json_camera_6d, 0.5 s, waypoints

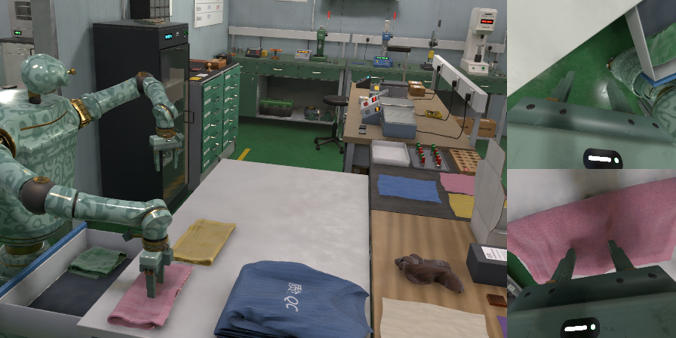R -265 318 1351, -5 94 34, 16 -33 93, 60. L -329 -10 1875, -4 94 34, -84 15 -52, 60. Base. Camera 1599, 5 -94 -34
{"right": {"position": [-0.265, 0.318, 1.351], "rotation": [-0.985, -0.104, 0.136, 0.164, -0.330, 0.930], "gripper": 0.060}, "left": {"position": [-0.329, -0.010, 1.875], "rotation": [0.542, 0.304, -0.783, -0.839, 0.152, -0.522], "gripper": 0.060}, "base": [0.000, 0.000, 0.000]}

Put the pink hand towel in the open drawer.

{"right": {"position": [-0.265, 0.328, 1.354], "rotation": [-0.986, -0.104, 0.134, 0.161, -0.330, 0.930], "gripper": 0.060}, "left": {"position": [-0.329, -0.010, 1.875], "rotation": [0.542, 0.304, -0.783, -0.839, 0.152, -0.522], "gripper": 0.060}, "base": [0.000, 0.000, 0.000]}
